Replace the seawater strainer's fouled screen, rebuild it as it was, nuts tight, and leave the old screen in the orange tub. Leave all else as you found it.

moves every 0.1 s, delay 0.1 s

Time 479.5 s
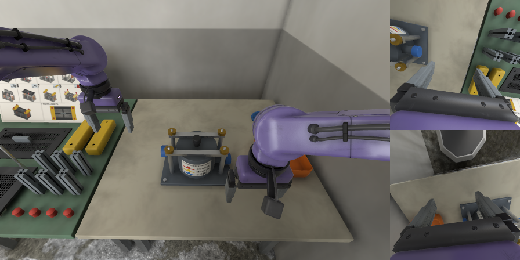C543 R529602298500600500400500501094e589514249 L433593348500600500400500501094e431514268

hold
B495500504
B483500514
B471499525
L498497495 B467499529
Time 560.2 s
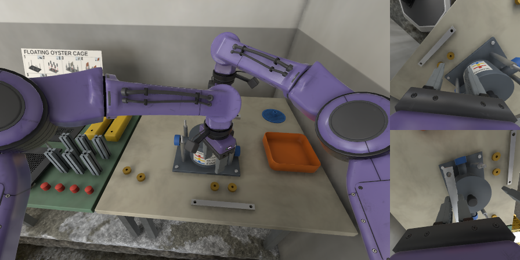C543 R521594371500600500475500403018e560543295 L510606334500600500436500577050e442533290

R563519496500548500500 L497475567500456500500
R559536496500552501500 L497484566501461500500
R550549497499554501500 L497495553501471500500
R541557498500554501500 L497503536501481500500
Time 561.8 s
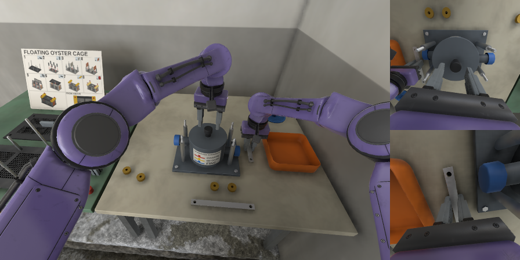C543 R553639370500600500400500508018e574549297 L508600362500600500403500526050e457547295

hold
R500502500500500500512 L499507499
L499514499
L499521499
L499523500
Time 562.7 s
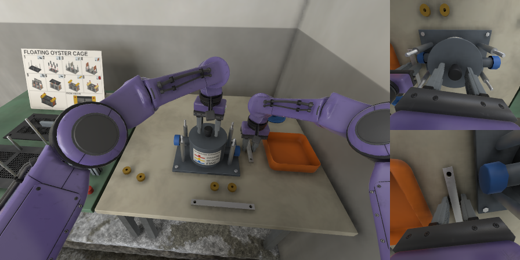C543 R552640370500600500400500508030e574549297 L508609362500600500403500526050e455548296

R500473500 L500501499500500500460
R500462499e504485492 L500500499500500500460
R500454500 L500500500500500500490
R500450499500499500510 L500499500500500500490
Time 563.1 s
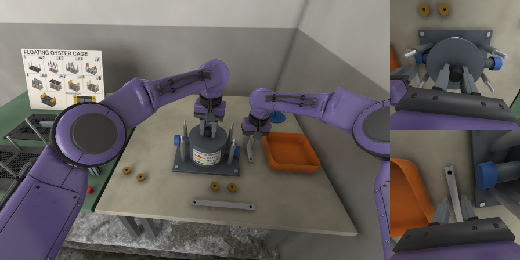C543 R553631370500600500400500508030e575544294 L508609361500600500403500526029e455548296

R497444499500497500500 L500494500500500500490
R492439498499495500500 L499486500
R482435497499492500500 L497469500
R470436494500489500500 L493455499
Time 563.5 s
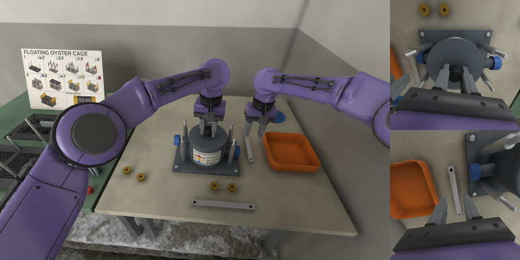C543 R551613369499600500400499505040e574538290 L508607361500600500403500526029e455547296

R455445491500487500500e480485494 L480446500
R443456488500486499500e474489497 L465447501
R433472487500486499500 L447459502
R428484487500486500500 L434475503
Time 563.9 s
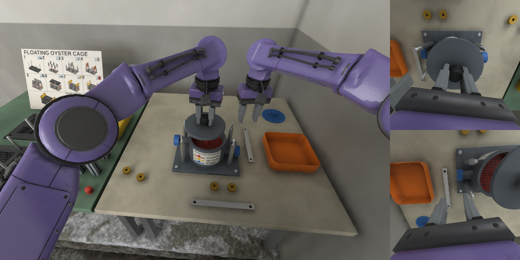C543 R537596367500600500400500491040e566533289 L501592362500600500403500526029e450540294

R427499487500487500500 L427492503e440478493
R431510487500488500500 L425506503e440486494
R446518489500491500500 L427517502500500500500e441493494
R463521493500493500500 L429525502
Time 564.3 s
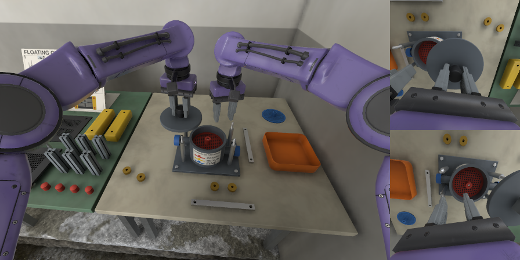C543 R515595363500600500403501477040e555534290 L479589363500600500403500526029e431535292

R481515496 L434532502
L441537502
L458540501
L475543500
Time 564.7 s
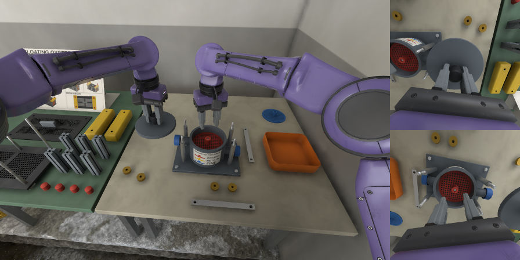C543 R508600362500600500404501472040e552536291 L458600364500600500403500526029e417536290

L490547499e488516507
L497551499
L500553500
L500552500
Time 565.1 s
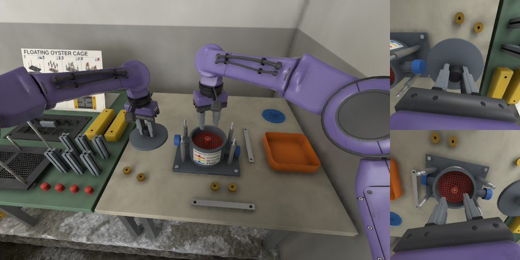C543 R508600362500600500404500472040e552536291 L453615364500600500403500526029e414541293

L500546500
L500539499
L501528499
L500519499e498510505
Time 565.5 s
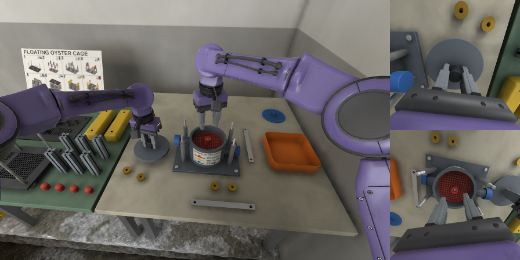C543 R508600362500600500404500472040e552536291 L453631364500600500403500526029e415546295

L500510499
hold
hold
hold
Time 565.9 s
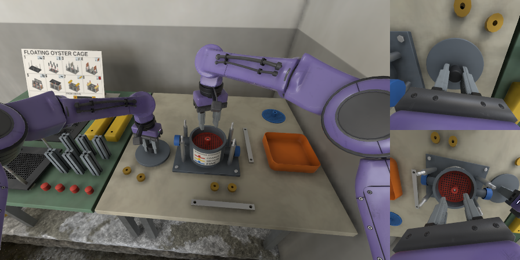C543 R508600362500600500404500472040e552536291 L453635364500600500403500526029e414548296

hold
Re494498497
Re486494493
Re479491490
Re476490488
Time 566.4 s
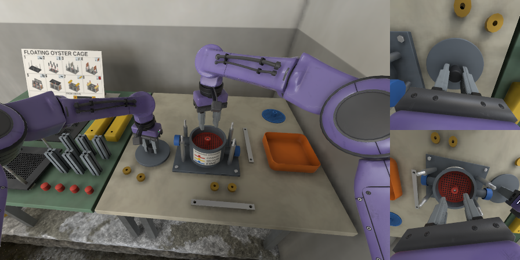C543 R508600361500600500404500472040e549534289 L453634364500600500403500526029e414548296

Re475492489
hold
hold
hold
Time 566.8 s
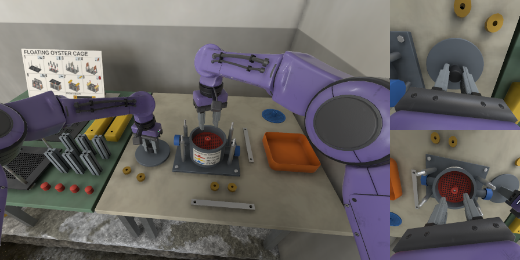C543 R508600362500600500404500472040e543532286 L453634364500600500403500526029e414548296

hold
hold
R500509500 L500501500500500500521
R501519499499500501500
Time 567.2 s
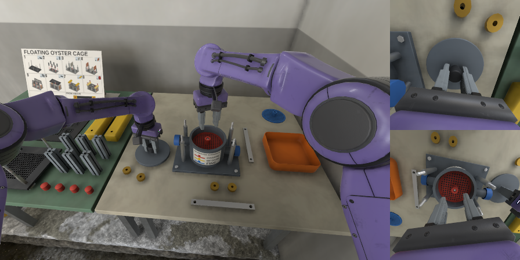C543 R508600362500600500404500472040e543532286 L453634364500600500403500526034e414548296

R501533499
R501541500
R501542500
R500537500
